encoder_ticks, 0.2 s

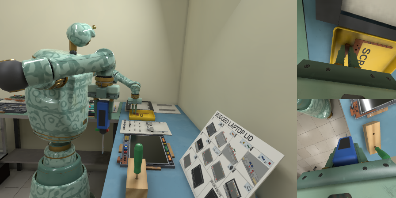R joints 135 81 -110 127 -120 123 -88, 363 -363 247, 0 0 -100, 100 1 0, 42. L joints 71 85 -84 105 -122 81 96, 387 482 24, -1 1 -100, 99 15 0, 11. Torso joints 288. Base. Camera 565 -1101 488, -4 98 -21, 100 6 7
3587,2973,799,3494,688,3452,1052,42,2853,3016,1087,3240,659,2975,3145,11,288,0,0,2048

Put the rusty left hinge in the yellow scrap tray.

3588,2973,800,3493,688,3454,1051,32,2849,3013,1085,3237,659,2968,3148,27,288,0,0,2048
